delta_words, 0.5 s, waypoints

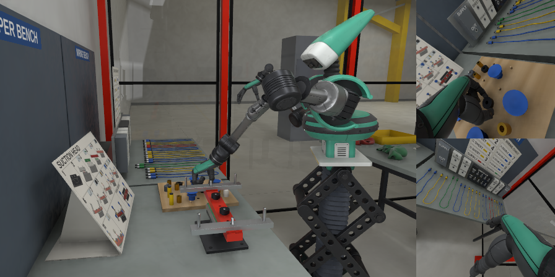R 240 159 1815, 0 100 0, -98 0 18, 96, tips 15 -12 123, 21 106 124, 4 106 125, -13 107 122, -28 104 102. L -19 447 1169, -1 100 0, 95 1 -30, 13, tips 15 -27 125, 15 -67 125, 6 -43 74, -10 -40 66, -21 -39 60. Base. Camera 463, 0 20 98, 100 -1 0

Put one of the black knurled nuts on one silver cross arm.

R right 0t500500500 L right 1 up 18 close 13t501490498i501510498m500500494r500500494l501499495 B500500500
